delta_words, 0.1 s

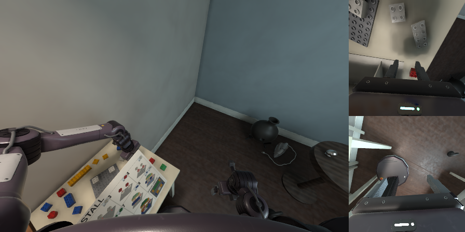R 248 688 114, 0 100 0, 100 0 2, 110. L -234 744 308, 17 98 -8, 42 0 91, 45. Base. Camera 805, 0 75 66, 100 0 0

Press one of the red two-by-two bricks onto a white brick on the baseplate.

R right 0 tipaway 0 L right 49 down 4 away 1 cw 6 tipright 1 B500500500
